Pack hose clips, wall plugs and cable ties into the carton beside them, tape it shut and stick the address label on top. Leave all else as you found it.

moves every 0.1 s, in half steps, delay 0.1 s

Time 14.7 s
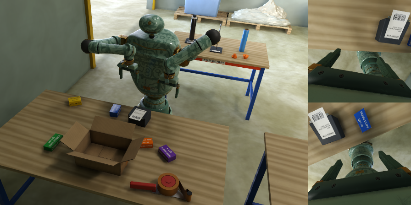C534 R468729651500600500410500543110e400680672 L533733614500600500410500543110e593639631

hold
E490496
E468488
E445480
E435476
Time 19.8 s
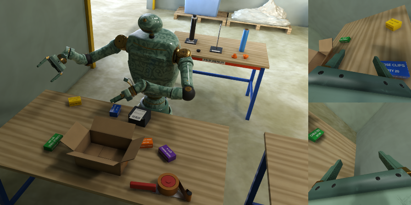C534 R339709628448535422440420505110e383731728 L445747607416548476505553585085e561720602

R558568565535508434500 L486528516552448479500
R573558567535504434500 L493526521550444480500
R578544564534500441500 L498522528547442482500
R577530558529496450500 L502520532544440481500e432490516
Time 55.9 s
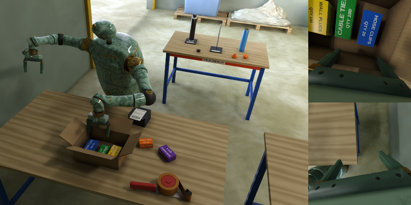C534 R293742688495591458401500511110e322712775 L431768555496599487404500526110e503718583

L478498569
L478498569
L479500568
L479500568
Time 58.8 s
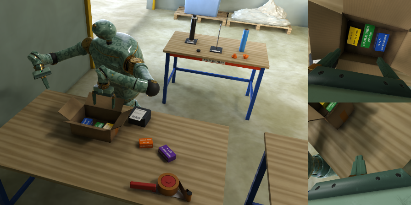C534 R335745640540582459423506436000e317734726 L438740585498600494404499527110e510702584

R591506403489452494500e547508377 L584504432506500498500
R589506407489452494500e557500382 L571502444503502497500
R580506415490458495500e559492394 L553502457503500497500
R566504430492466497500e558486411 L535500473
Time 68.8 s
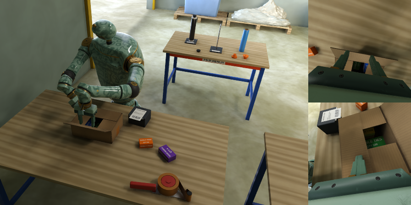C534 R410755594565574482473500404000e360739671 L421740537499600502403499526061e477704579

R502512499 L501544492
L504518517
L510494536
L514478544
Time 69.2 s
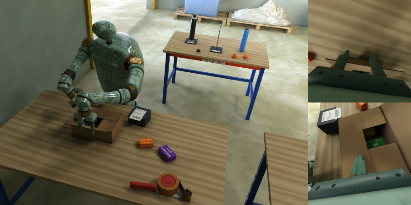C534 R410755594565574482473500404000e360739671 L421749535500600500403499526061e477708579

L514472541
L515474548
L517478557
L519484565
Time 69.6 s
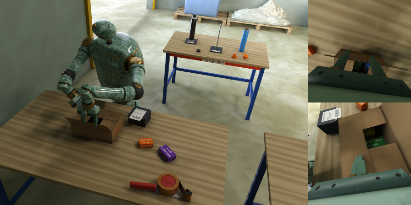C534 R410755594565574482473500404000e360739671 L424743545499600499403499525061e486706579

L519492568
L519502565
L518512561
L516522558
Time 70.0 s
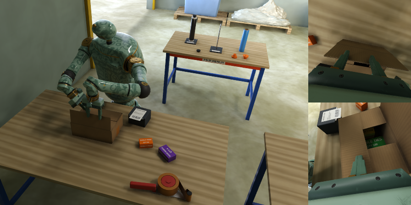C534 R410755594565574482473500404000e360739671 L428740559499600499403499525061e495703580

L513532552
L512540542
L510542533
L508542525502500499500
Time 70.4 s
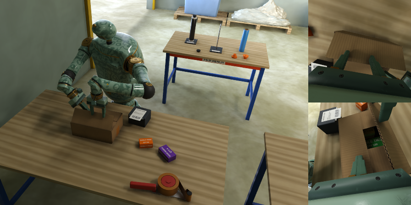C534 R410755594565574482473500404000e360739671 L431746570499600499403499526061e501706581

L504540517
L504536510
L502532506e504522502
L500520503
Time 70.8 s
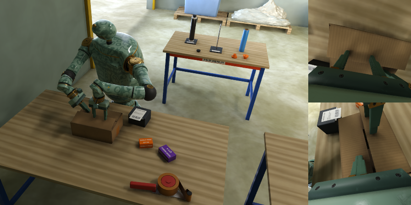C534 R410755594565574482473500404000e360739671 L432755574500600499403500526061e503709582

L500510500
hold
hold
R502484499 L500476497
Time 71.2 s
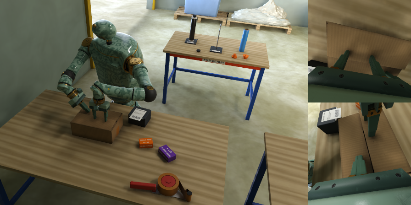C534 R410755594565574482473500404000e360739671 L432757575500600500403500526061e503711582

R500450497 L500444497
R500406500 L502412499
R491382508500502503500 L500392500498502501500
R465392533502512506500 L497400497494516505500
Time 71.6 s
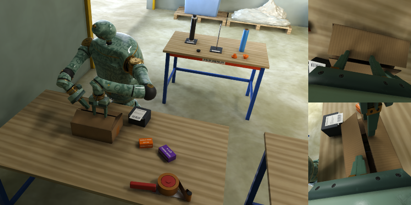C534 R410744594564574482473500404000e359732668 L432746575500600500403500526061e503706582

R435416559507520508540 L492424494488532508540
R413438577509524508540e410468551 L488452492482544510540
R406452587512526511535e407468564 L487472490481550511529
R404464591510528512500 L488482492482550513500
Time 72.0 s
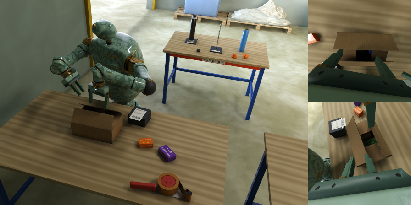C534 R397725605558578477460502408040e344721674 L430729573493599492411497546101e502699582

R400474592510528512500 L489486494482548513500
R397484594513528512500 L490486495484540512500
R396494597513526512500e432472601 L492488497488532508500e506522500
R395500599513526512500e441478609 L495492497492524507500
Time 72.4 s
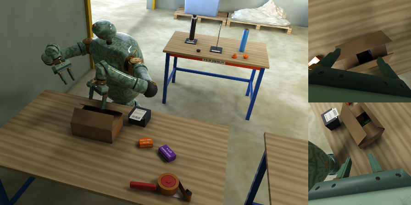C534 R376719625544585472441504419050e324713693 L428726572480597484433498574110e505703582

R395502599512528511500e450478614 L496496498495514504500
R396506600512528511500e460478619 L498496501497506503500
R396510600513526512500e471480620
R398514599513526512500e483486618
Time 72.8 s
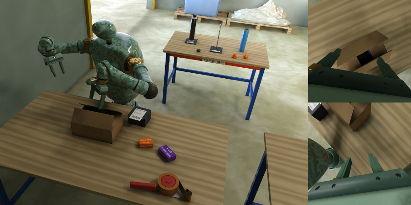C534 R354719647531591471425504434050e313709718 L427725571474595483443499582110e505706582

R399516597512528514500e493490614
R405518592510526512500
R417516582511522509500
R439514561509516508500
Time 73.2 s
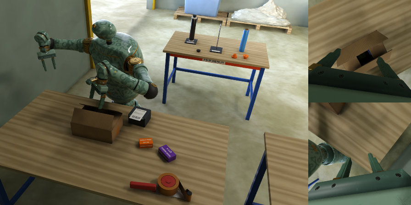C534 R332722667517595473413501450050e311707742 L427725571474595483443499582110e505706582

R459510541505512506500
R479506521504506505500
R494502508
hold
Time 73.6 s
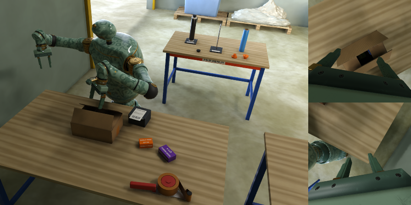C534 R323724676511596476409500459050e313706752 L427725571474595483443499582110e505706582

hold
hold
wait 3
B499502503
B497506511
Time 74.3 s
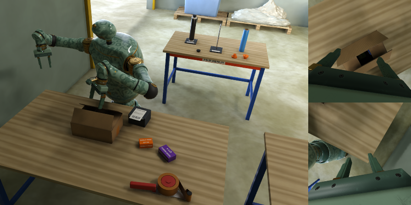C534 R323724676510597476409500458050e313706752 L427725571474595483443499582110e506706582

L504500502 B495513522
B492520534
L504500499 B488527545
B485532555
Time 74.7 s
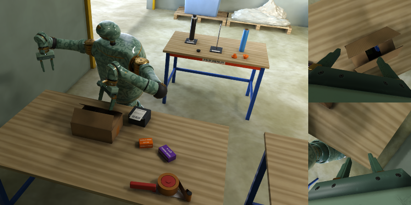C534 R333725664512597477413500451050e316706741 L446725568476595481437499577110e519706584

B483536563
B482539568
B481542572
B479544576
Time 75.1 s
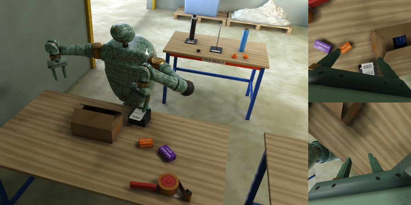C534 R363725637517597480424500435050e331706712 L493725565480595477423499563110e559706595

B478544577
B479543576
B481541572
B482538567
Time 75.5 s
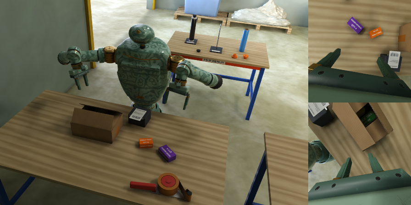C534 R406724614520597484441499419050e356706679 L548725574486595473410499544110e606706618

B484535560
B486530552
B489524541
B492518531
